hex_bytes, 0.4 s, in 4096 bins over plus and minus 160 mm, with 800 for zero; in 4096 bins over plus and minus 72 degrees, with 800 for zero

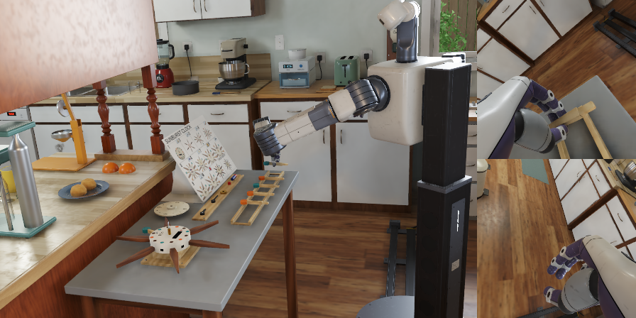R 513 577 2374, 0 100 0, -61 0 79, 17, tips 15 31 124, 24 63 126, 6 64 125, -10 40 66, -21 39 60. L 106 729 2214, 0 100 0, -30 0 -95, 6, tips 15 -35 124, 24 -56 125, 7 -56 125, -9 -40 61, -21 -39 55. Base. Camera 1593, -2 30 95, 100 8 0

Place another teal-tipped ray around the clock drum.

800800800800800800D0F8008008008008008008008008008008008008008008007CDADD49C8047F7615FFF8008008008008008008008008008018017EC7FF7F97F4800800800
